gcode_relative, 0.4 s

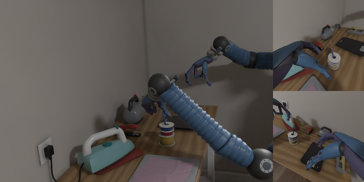R 739 10 243, 0 42 -91, 100 0 0, 86, tips 15 -9 142, 24 92 142, 6 92 142, -9 32 70. L 868 334 189, -21 -45 -87, -91 42 0, 86, tips 15 9 141, 23 -92 142, 6 -92 142, -9 -32 70. Camera 507 1638 684, 33 -91 -27, -95 -32 -7

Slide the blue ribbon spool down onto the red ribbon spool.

T1 G91 G1 X0.0 Y0.1 Z0.0 A0.0 B0.0 C0.0 S85.4
T2 G91 G1 X-4.2 Y6.4 Z5.3 A0.0 B0.0 C0.0 S86.4
